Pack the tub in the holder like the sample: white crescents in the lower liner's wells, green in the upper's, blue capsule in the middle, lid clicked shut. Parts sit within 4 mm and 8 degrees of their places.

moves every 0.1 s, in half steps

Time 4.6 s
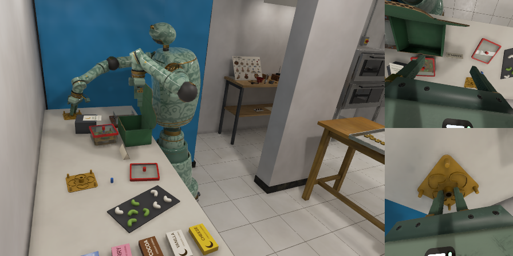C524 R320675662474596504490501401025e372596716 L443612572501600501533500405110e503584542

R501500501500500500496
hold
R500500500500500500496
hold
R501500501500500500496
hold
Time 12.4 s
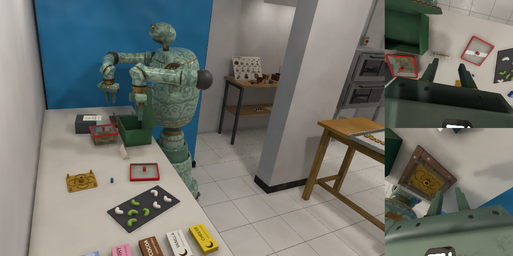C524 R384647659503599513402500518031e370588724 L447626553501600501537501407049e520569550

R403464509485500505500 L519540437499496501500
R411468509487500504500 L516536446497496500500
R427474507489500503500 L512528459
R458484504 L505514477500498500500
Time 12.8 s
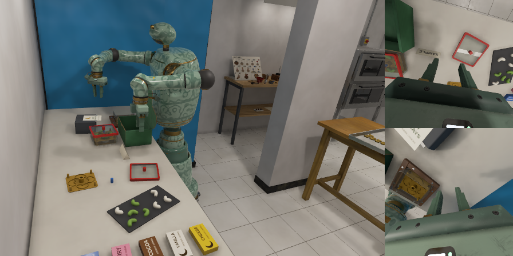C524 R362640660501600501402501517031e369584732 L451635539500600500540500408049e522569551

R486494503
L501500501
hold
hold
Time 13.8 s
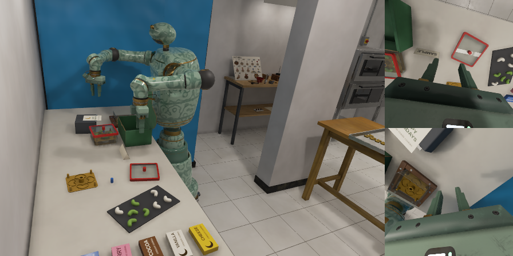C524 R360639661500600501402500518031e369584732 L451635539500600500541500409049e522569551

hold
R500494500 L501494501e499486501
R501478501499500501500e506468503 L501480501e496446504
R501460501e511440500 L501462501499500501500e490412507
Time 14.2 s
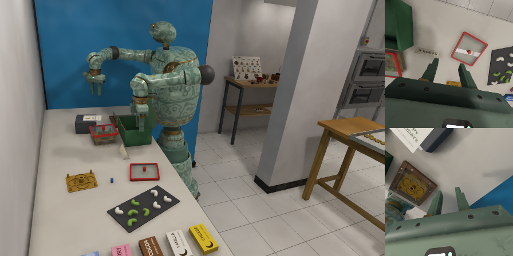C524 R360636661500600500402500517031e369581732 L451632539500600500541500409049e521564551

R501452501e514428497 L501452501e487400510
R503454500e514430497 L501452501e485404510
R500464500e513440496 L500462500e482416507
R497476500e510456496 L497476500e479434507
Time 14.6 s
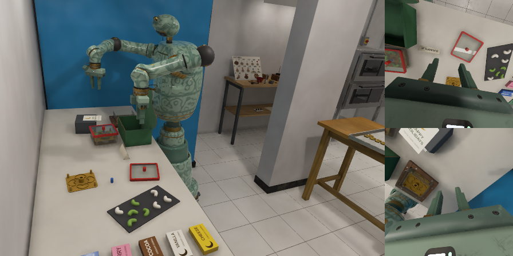C524 R360627661500600500402500518031e373566732 L451624539500600500541500409049e518544553

R500494500e504480496 L499492501501500499500e480460506
Le490484504
hold
hold
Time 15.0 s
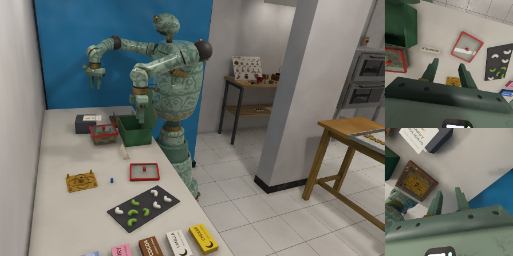C524 R360627661500600500402500518031e373563731 L451623539500600500541500409049e515539554

R501496501
B500501499
B499505495
B497511488
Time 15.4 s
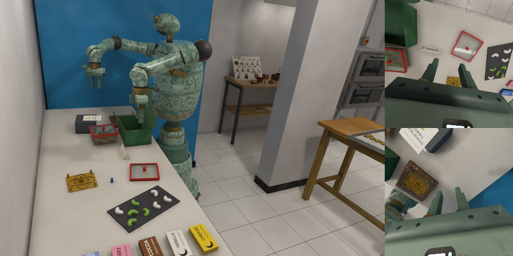C524 R360627661500600500402500519031e374563731 L450623538500600500540500408049e515539553

B495517481
B494523475
L501500499 B493529469
B492534464
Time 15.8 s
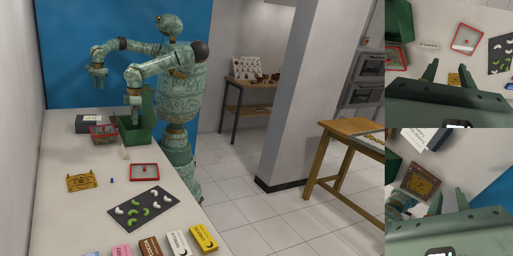C524 R365627662500600500404500527031e383563731 L444623532500600500532500405049e511539543

B492538460
B491541456
B490543454
B490544452
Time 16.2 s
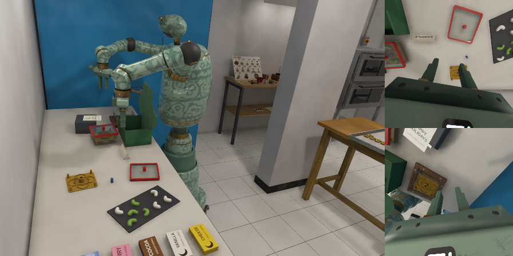C524 R373627662500600500408500539031e399563728 L434623522500600500519500402049e501539525

B490545452
B490545452
B491543454
B491540457
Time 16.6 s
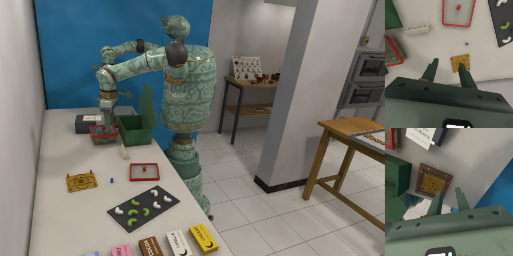C524 R381627661500600500415500552031e417563723 L421623514500600500505500400049e488539507

B492536461
B492533465
B493528470
B495522476
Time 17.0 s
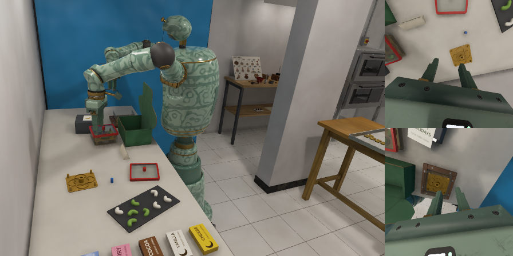C524 R386627659500600500420500561031e429563717 L412623509500600500495500400049e477539495

B496516482
B497509490
hold
hold
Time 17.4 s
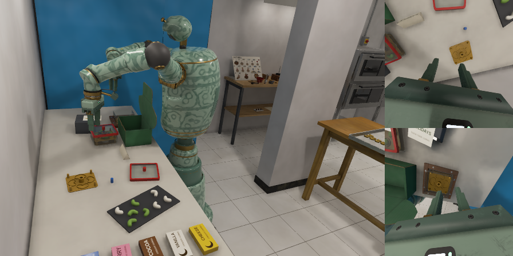C524 R388627659500600500422500563031e433563715 L409623508500600500492500400049e473539491

hold
hold
hold
hold
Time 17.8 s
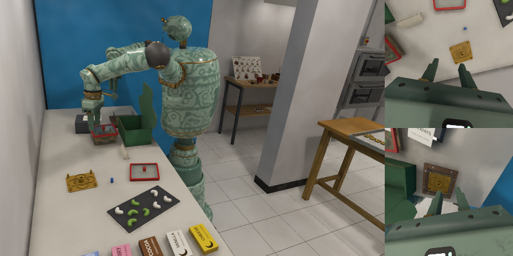C524 R388627659500600500422500563031e433563715 L409623508500600500492500400049e473539491

hold
R515500528 L515510493500516500500
R529500556 L532520484500532500500
R540498577 L541522484500536500500
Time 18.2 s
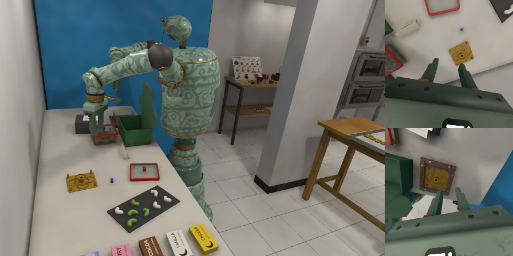C524 R391627665500600500422500563031e436563721 L412625507500600500480500402049e476539490

R544498587 L541522484500536500500
R544500592 L538524481499538499500
R544500592 L536524479499538499500
R546498591 L538524481500536500500
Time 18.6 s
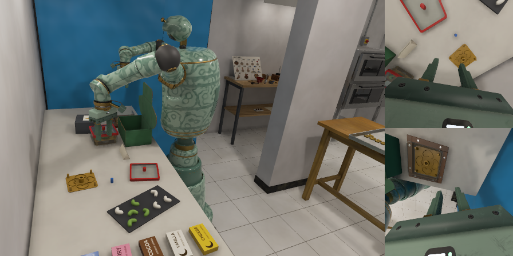C524 R402627687499600500422500563031e449563737 L422631502500600500451500413049e482540490

R546498591 L539522482500536500500
R547500592 L539522482499536499500
R546500591 L538524481499536499500
R544500587 L538524481500536500500
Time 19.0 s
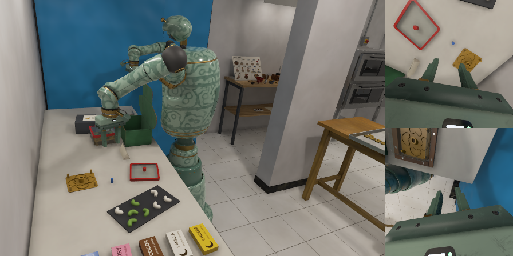C524 R412627706499600499422500563031e466563749 L430637498500600500429500430049e488540490

R541498584 L538524481500536500500
R534500569 L538524481499536499500
R525500549 L536522482499538499500
R513500527 L536524482499538499500
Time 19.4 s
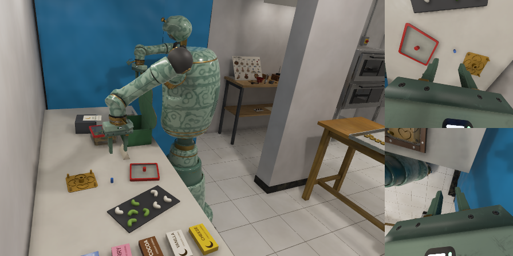C524 R418627719499600499422500563031e480565755 L438642494500600500412500452049e493541490

L538524481500536500500
L539524479501536499500e527510501
R500498500 L538524481500538497500e525512500
L539524482499538499500
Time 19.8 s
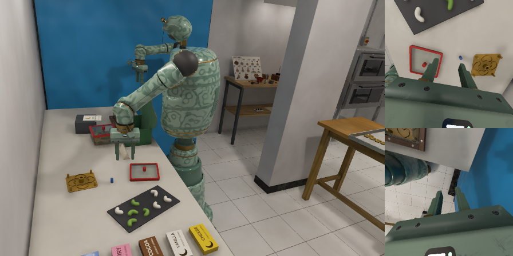C524 R419627720500600500422500563031e481565756 L446648490500600500402500479049e498543490

L538522481500536500500
L538522481500536500500
L538524481500536500500
L536524482500536500500
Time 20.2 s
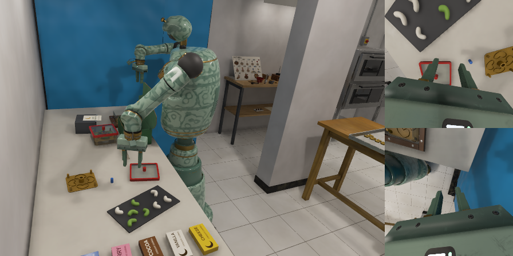C524 R418627720500600500422500563031e481565756 L453652487500600500400500503049e503544491

L538522484499536499500
L539522482499538499500e523512502
L538524481501538499500
L538524481501536499500
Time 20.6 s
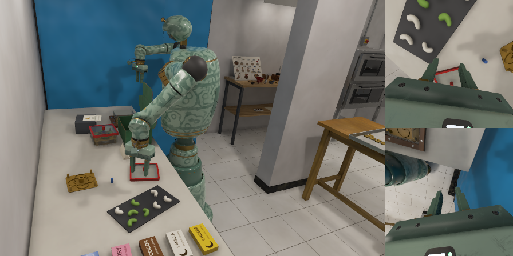C524 R419627720500600500422500563031e481565756 L461658483500600500405500531049e507547491

L538524481500536500500
L538522481500536500500
L536522482500536500500
L538524484499538499500e521518504
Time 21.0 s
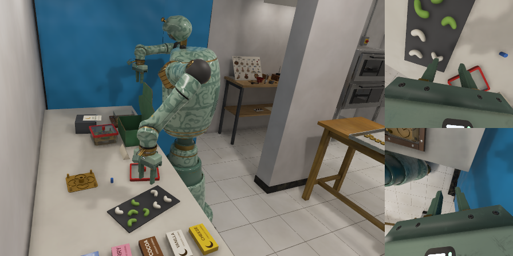C524 R419627720500600500422500563031e481565756 L470664479500600500419500558049e510549492

L539524482499538499500
L539522482501536499500
L534520482501532499500
L521512490500520500500
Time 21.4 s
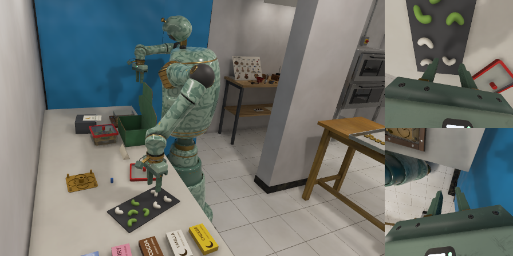C524 R419627720500600500422500563031e481565756 L478669475500600500436500577049e514553492

hold
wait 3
L500500500
hold
R499500501 L499500499
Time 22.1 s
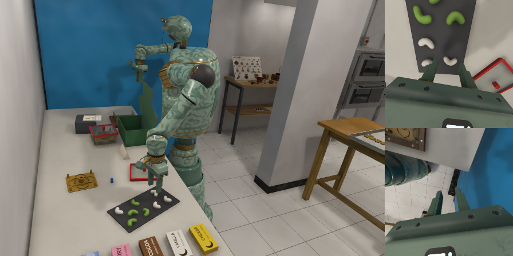C524 R418627720500600500422500563031e481565756 L478669475500600500437500577049e515554493

hold
hold
hold
L501510504
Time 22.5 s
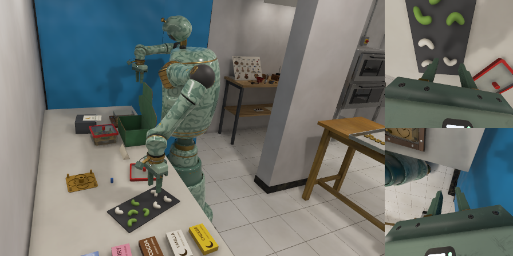C524 R418627720500600500422500563031e481565756 L478669475500600500437500577049e515554492

L502522510500498500500
L502530507
L500532503500500500497
L500524500500500500496e491520492
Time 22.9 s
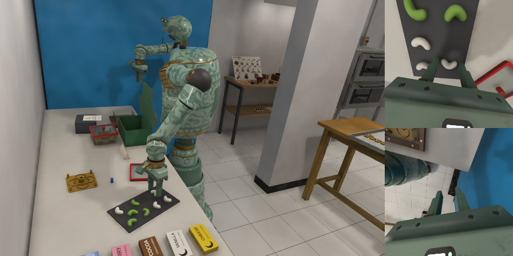C524 R418627720500600500422500563031e481565756 L478675476500600500436500577045e512557490

L500512500e500512497
L500502500500500500497
hold
R500498500 L500500500500500500497
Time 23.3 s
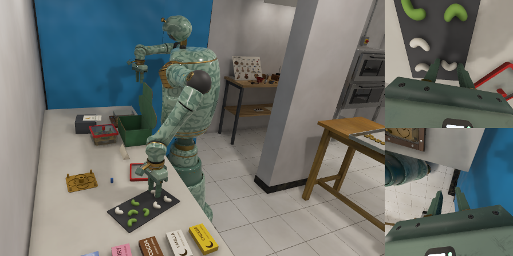C524 R418627720500600500422500563031e481565756 L478676476500600500436500577042e512559490

hold
L500500500500500500497
hold
L500494500
L499466501500502500496
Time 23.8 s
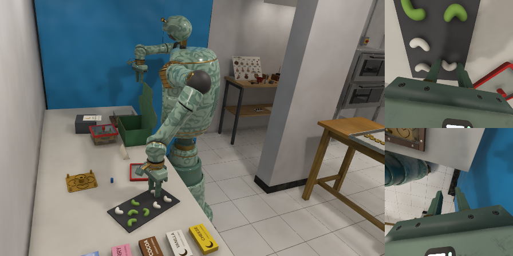C524 R418627720500600500422500563031e481565756 L478676476500600500436500577038e512558490

L490438504500506500509
L458436515500514500500
L424452527501522499500e477480495
L406472540501526499500e463500484
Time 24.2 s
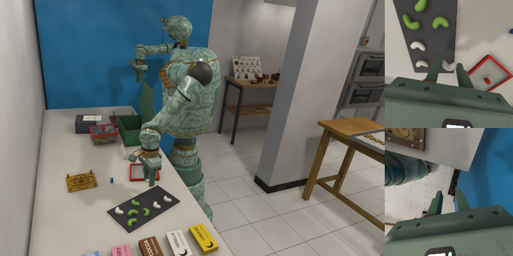C524 R418627720500600500422500563031e481565756 L469664479500600500444500583038e511551492

L402484550500528500500e453510480
L408490558501528501500e446516478
L412492565501526501500e444520480
L416492570500526500500e443524481
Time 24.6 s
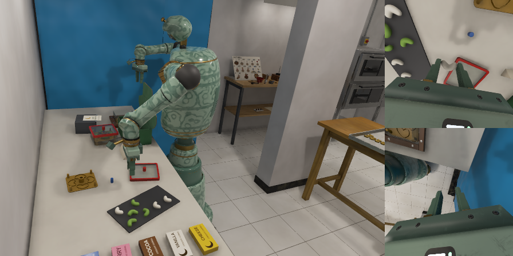C524 R418627720500600500422500563031e481565755 L451661490501600501460500592038e500554487

L418492574500526500500e439530483
L417490575501528501500e435534484
L421490577500528503500e433538489
L428492581499526501500
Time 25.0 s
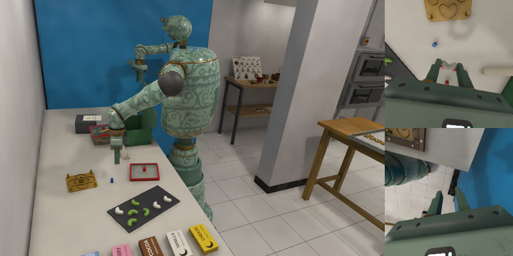C524 R418626720500600500422500563031e481565755 L433659506500600500480500598038e485562484

L432492588500526500500
L437492592500526500500
L440492592501526501500
L442492592501526501500
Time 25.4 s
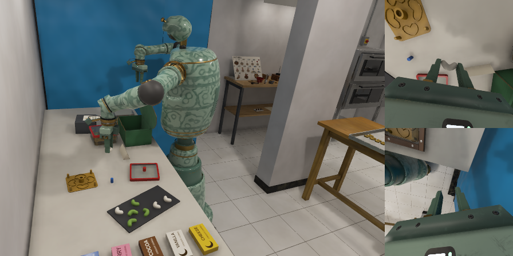C524 R418627720500600500422500563031e481565756 L417657527500600500503500600038e467572485

L444492593500528500500
L448490597500528500500
L452490601501526501500
L458492601501526501500e412534551
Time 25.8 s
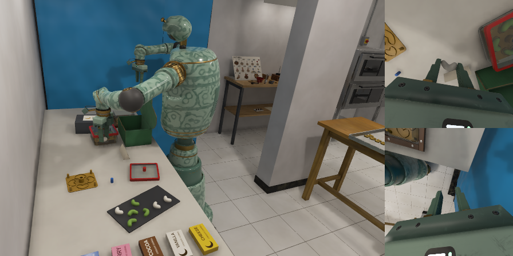C524 R418627720500600500422500563031e481565756 L406655548500600499523500597038e448583492

L460490603501526501500
L462490603500526500500
L467492604501526499500
L471490605501528501500
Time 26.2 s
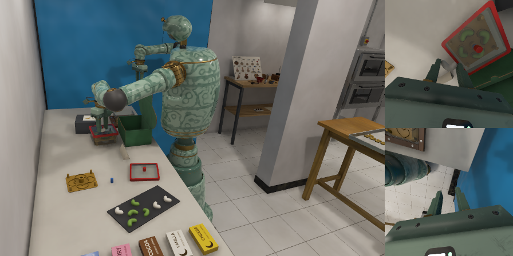C524 R418627720500600500422500563031e481565755 L398653571501600500542500591038e429589506

L478490607501528501500
L481490606500526500500
L482490608500526500500
L489490609501526501500
